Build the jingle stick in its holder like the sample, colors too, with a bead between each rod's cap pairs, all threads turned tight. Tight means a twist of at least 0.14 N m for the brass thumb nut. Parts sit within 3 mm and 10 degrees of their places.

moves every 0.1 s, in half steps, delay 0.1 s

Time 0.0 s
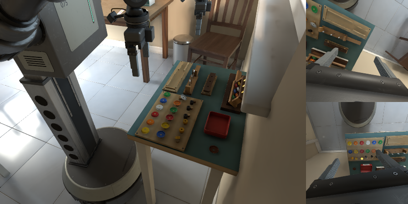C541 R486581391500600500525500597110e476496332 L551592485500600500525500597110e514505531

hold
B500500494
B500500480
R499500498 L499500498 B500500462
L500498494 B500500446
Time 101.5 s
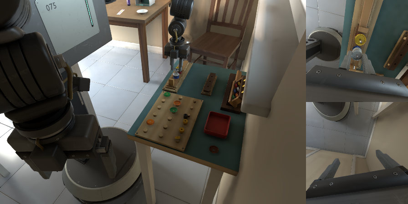C541 R461581298500600500600500497110e401499289 L524632462500600500591500458031e539532512

hold
hold
hold
L500502500
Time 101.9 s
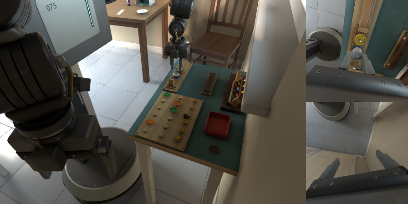C541 R461581298500600500600500497110e401499289 L523632462500600500591500458031e539532512

L500506500
L500510500
L500512500
L500514500
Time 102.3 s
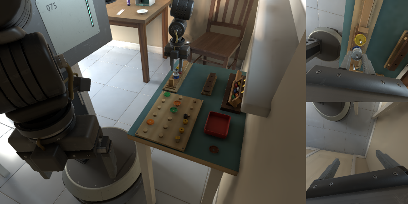C541 R461581298500600500600500497110e401499289 L523634461500600500591500458031e539533511

L501514502
L501514502e500520500
hold
hold
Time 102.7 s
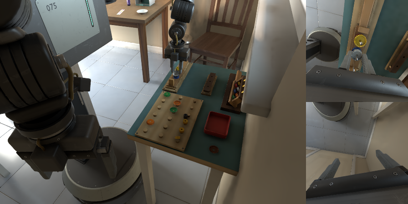C541 R461581298500600500600500497110e401499289 L524636462500600500591500458031e540536511

L500500500
hold
hold
L500500500500500500512
hold
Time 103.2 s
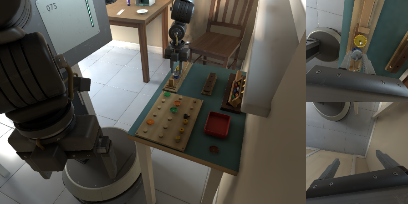C541 R461581298500600500600500497110e401499289 L524636462500600500591500458031e539536512

hold
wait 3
L500484500
L496468495
L488452474
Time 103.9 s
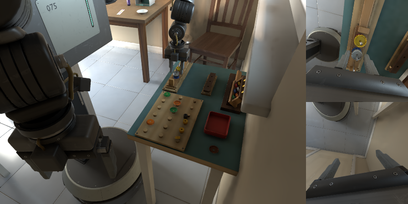C541 R461581298500600500600500497110e401499289 L524635462500600500591500458043e539535512

L478448448
L465464419
L459486402
L454506395e514496360
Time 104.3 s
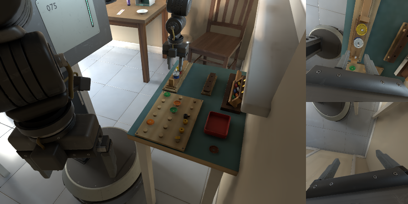C541 R461581298500600500600500497110e401499289 L519627451500600500591499458043e542530496

L457518397
L462534412
L470548430
L483550461
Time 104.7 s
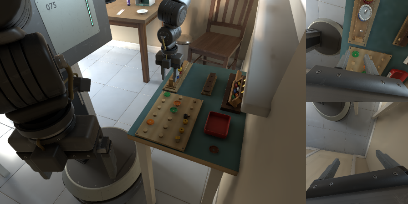C541 R461581298500600500600500497110e401499289 L511631432500600500591500458043e542534472

L494542485
L499526498
hold
hold
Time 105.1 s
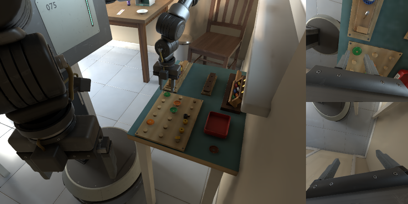C541 R461581298500600500600500497110e401499289 L509638429500600500591500458043e542539470

hold
L500512500
L501524502
L501534502
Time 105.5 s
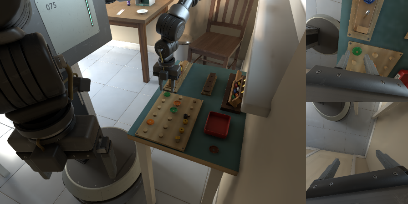C541 R461581298500600500600500497110e401499289 L509639428500600500591500458043e542539470

L500530500
L500520500
L500508500
hold
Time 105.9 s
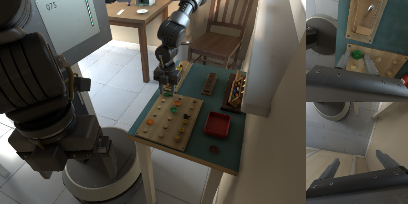C541 R461581298500600500600500497110e401499289 L509645429500600500591500458043e542544469

L498500501500500500460
L498500501500500500460
L500500500500500500460
hold
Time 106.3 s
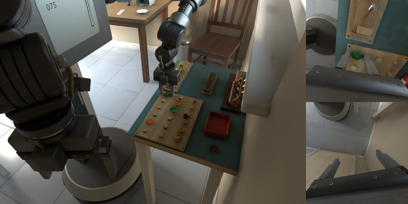C541 R461581298500600500600500497110e401499289 L509645429500600500591500458032e542545469

L500500500500500500490
L500500500500500500490
L500500500500500500490
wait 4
L500484500
L501464502
L503436507e500442513
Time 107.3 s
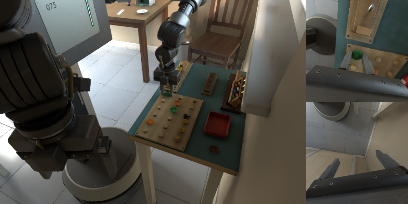C541 R461581298500600500600500497110e401499289 L509643429500600500591500458031e542542470

L507418519e499428526
L518420549e500430562
L529438577e501446598
L536466595e498472620
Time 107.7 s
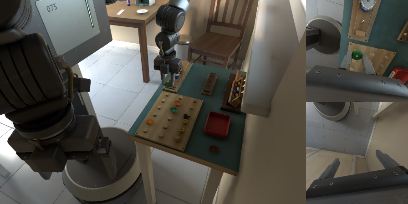C541 R461581297500600500600500497110e401499289 L511630432501600500591499458031e542532475

L537488593e494492615
L529510570e494510588
L517520540e497516548
L506518517502502499500
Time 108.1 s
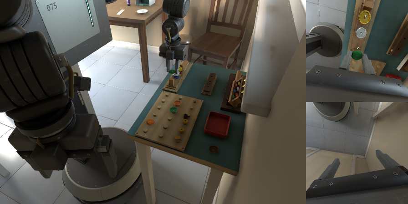C541 R461581298500600500600500497110e401499289 L518627449500600499591500458031e542529497

hold
hold
hold
hold
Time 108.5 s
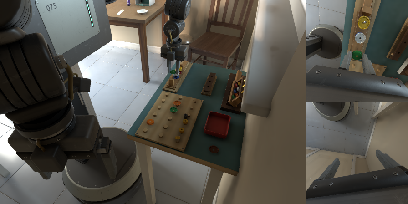C541 R461581298500600500600500497110e401499289 L519629451500600500590500457031e542531499

L500502500
L500504500
L500506500
L501510502
